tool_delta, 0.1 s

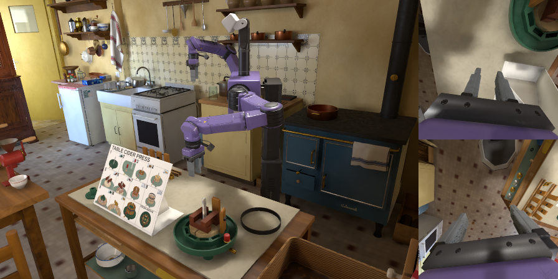R -105 307 1944, 0 100 0, -14 0 -99, 94. L -87 603 1202, 0 100 0, -63 0 -78, 34. Base. Camera 794, -1 35 94, 100 4 0

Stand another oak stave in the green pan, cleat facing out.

R500500500 L421463505500500499500 B500500500
